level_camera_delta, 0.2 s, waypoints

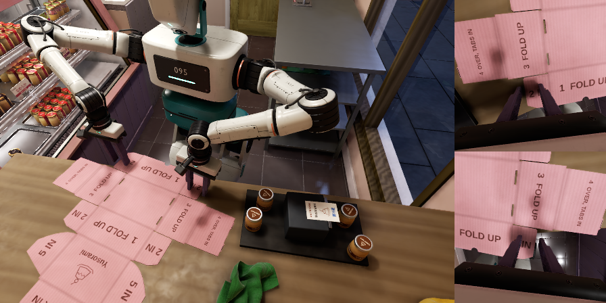R -384 749 661, 9 100 -4, -91 10 40, 44. L -92 749 532, -10 99 4, -91 -11 40, 44. Base. Camera 767, 1 73 69, 100 -1 0

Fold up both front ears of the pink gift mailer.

R505503497500500500500 L495503502500500500500 B500500500
